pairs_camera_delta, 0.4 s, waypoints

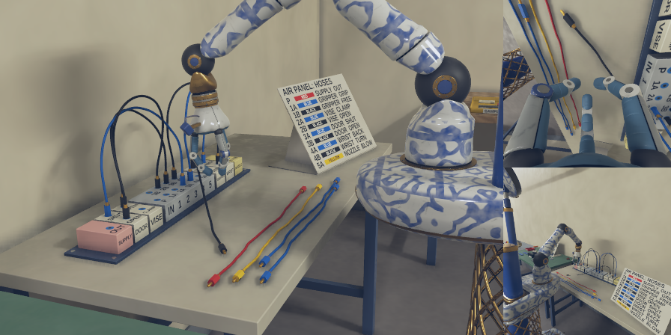R -80 1 1350, 16 96 23, -51 -12 85, 24, tips 0 -20 147, 17 10 147, -17 10 147. Base. Camera 530, -3 -96 -27

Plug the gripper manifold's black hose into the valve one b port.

position x=+1 y=+49 z=-18 rotation rx=-21.3 ry=+13.2 rz=-3.4 grip=-1 thumb thumb_x=+0 thumb_y=+1 thumb_z=+0 index index_x=+0 index_y=+0 index_z=+0 middle middle_x=-1 middle_y=+0 middle_z=+0
